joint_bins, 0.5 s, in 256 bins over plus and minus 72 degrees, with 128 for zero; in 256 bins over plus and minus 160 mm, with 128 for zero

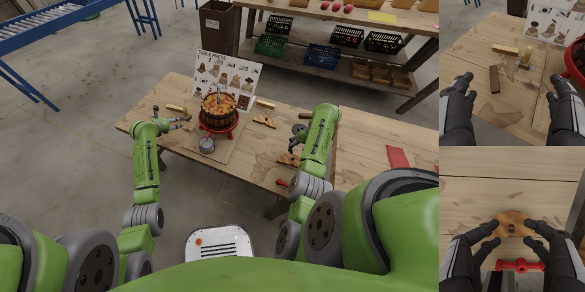R joints 33 -4 66 40 46 -128 130, 466 -447 86, -1 0 -100, -45 -89 0, 42, tips 18 -29 146, 18 29 147, -18 28 147, -18 -29 147. L joints 5 -8 46 69 31 -69 93, 681 202 139, 76 -12 -64, -16 -99 0, 126, tips 18 74 146, 18 -74 146, -18 -73 147, -18 74 147. Torso joints 658. Base. Camera 102 -8 771, 53 -6 -84, -11 -99 0

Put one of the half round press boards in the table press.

128 128 119 130 121 139 117 60 128 134 128 128 122 128 128 122 128 128 133 128 128 128 128 128 128 128 128 255 128 128 128 128 128 128 128 128 128 128 128 128 128 128 128 128
